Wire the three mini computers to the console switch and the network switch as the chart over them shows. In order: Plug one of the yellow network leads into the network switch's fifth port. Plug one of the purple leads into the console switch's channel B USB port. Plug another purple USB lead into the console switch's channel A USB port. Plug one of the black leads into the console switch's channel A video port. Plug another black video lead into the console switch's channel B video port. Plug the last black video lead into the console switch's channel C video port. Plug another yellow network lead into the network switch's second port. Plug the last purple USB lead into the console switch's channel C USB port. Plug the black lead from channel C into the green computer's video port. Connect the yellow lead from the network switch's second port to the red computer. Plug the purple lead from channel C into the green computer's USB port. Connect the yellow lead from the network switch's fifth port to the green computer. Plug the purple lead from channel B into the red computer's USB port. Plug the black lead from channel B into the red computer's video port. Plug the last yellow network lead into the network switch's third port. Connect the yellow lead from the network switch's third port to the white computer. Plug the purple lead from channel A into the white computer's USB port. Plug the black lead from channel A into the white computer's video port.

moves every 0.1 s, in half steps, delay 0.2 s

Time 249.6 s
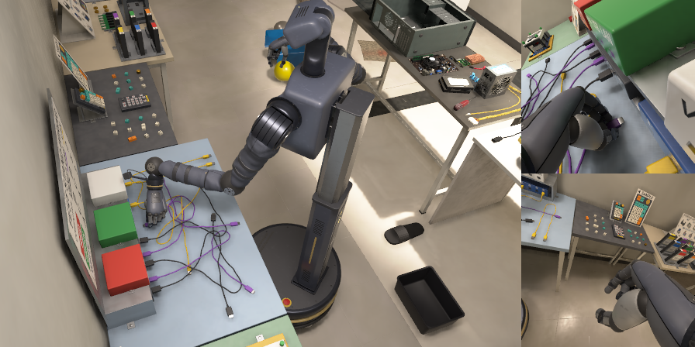C547 R532782673498598480400500509016t515525625i515569626m507543574r490540566l478539560e616775649 L407852503476596490468502595003t516463625i515434625m505456616r490459566l479461559e488802512

Lm500496504
Lm500495505
Lt499499500i500504500m500502492
Li500505500m501503465
Lt499498500i500501500m501500459
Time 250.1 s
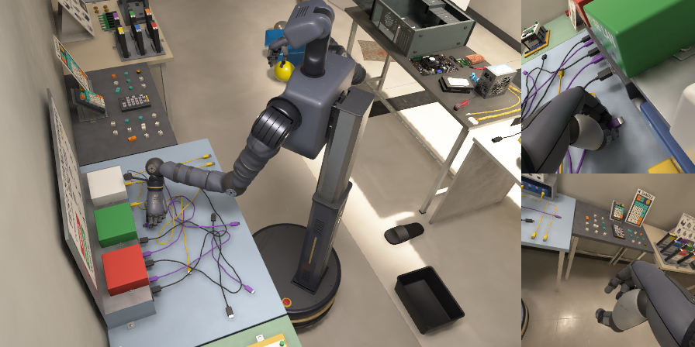C547 R532782673498598480400500509016t515525625i515569626m507543574r490540566l478539560e616775649 L407852503474596492468499595003t516463625i515434625m505456616r490459566l479461559e489803512

Lt500485495i501511496r500500498l500500499
Lt502473488i504523491m501497490r500500497l501500497
Lt504465482i506531486m500501497
Lm500500497r500500497l501499497
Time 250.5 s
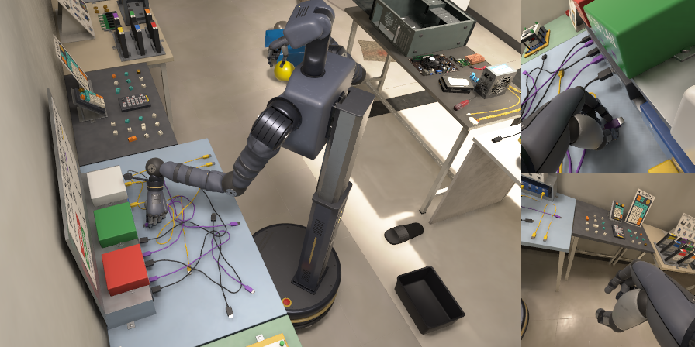C547 R532782673498598480400500509016t515525625i515569626m507543574r490540566l478539560e616775649 L407852503474596493468499595001t516463625i515436625m506456575r490459566l479461559e489803512

L502502496t503467483m500500497r500500497
L502494498m500500497l500500498
L502484500m500500497r500500497l500500498
L504476502t502475488i504524490m500500497l500500498
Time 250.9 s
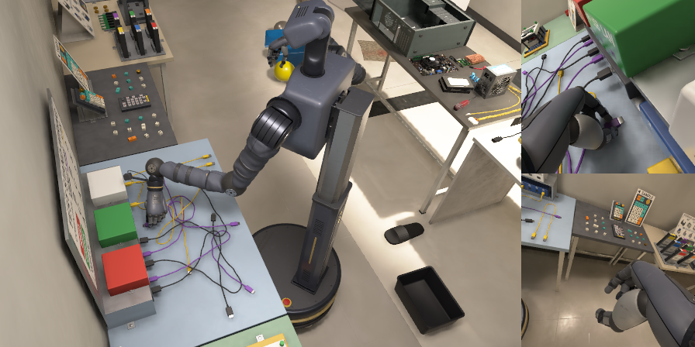C547 R532782673498598480400500509016t515525625i515569626m507543574r490540566l478539560e616775649 L407852503475596493468499595000t516461624i515436625m506456571r490459562l479460555e489803512

L508472504t501483493i503516494m500500497r500499497l500499498
L510470504t501485495i502514496m500500497r500499497l500499498
L508480502m500500497l500499498
Lm500500497r500499498
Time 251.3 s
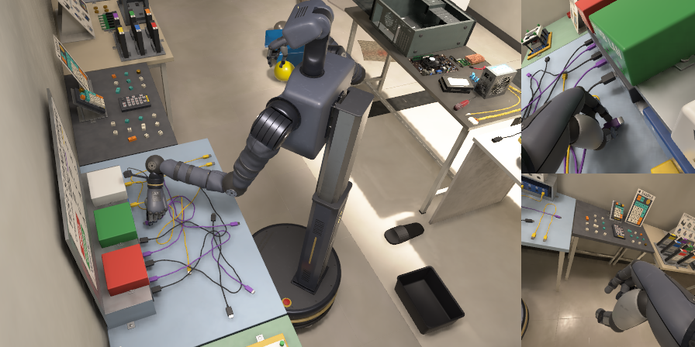C547 R532782673498598480400500509016t515525625i515569626m507543574r490540566l478539560e616775649 L408847504475596492468499595000t516461624i515436625m506456568r490459559l478460553e490803512

hold
Lt501485494m500499498r500499499l500499499
hold
L508498496498502502500t501487495i502514496m500499498r500499499
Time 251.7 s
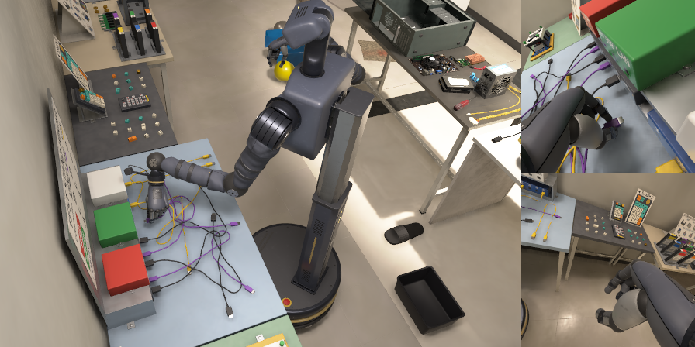C547 R532782673499598480400500509016t515525625i515569626m507543574r490540566l478539560e616775649 L409845504475597492468499595000t516461624i515435625m507456564r490458556l478459551e491803512

L518496489498504504500t501488496i502513496
L525494485498508504500
L529494481498510504500t501489496i502512496
L533494477498512506500i502511497e547512464
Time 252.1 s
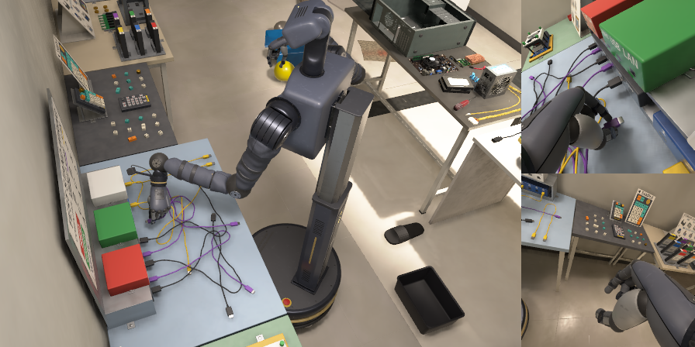C547 R532782673499598480400500509016t515525625i515569626m507543574r490540566l478539560e616775649 L412844502473596492471500596001t516461624i515435625m507455562r490457556l478458550e496805510

L535494476498512506500e550512462
L531494479498510504500e545508468
L527496481498508504500
L519498485498506504500
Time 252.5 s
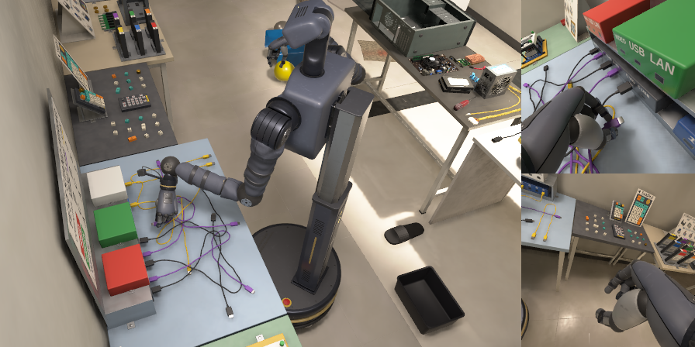C547 R532782673498598480400500509016t515525625i515569626m507543574r490540566l478539560e616775649 L419843497468595494479500598001t516461624i515435625m507455562r490457556l478458550e506807502

L516498489498506502500
hold
hold
hold
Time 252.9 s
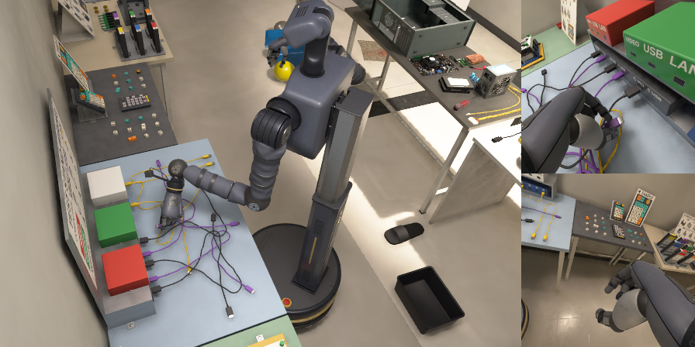C547 R532782673498598480400500509016t515525625i515569626m507543574r490540566l478539560e616775649 L422842495466594494484500599001t516461624i515435625m507455562r490457556l478458550e511808499

hold
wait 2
L484500497498492502500t502488496i502513496
L464500494496482504500t502486495i502515496
L450502492494478506500t501485494i502515495
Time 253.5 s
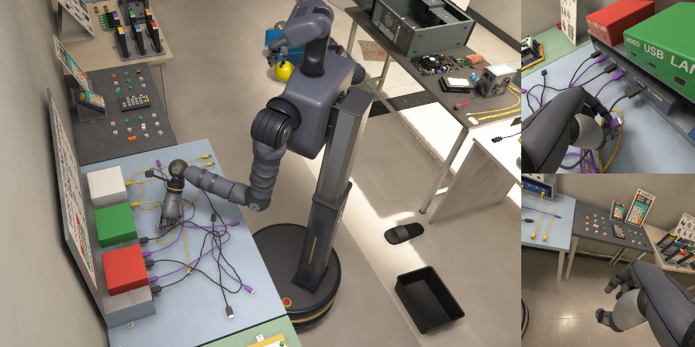C547 R532782673498598480400500509016t515525625i515569626m507543574r490540566l478539560e616775649 L421842494466594493481501598001t516461624i515435625m507455562r490457556l478458550e509808500

L446502490494478506500
L454500490494482504500
L464500490496490502500
L476502491
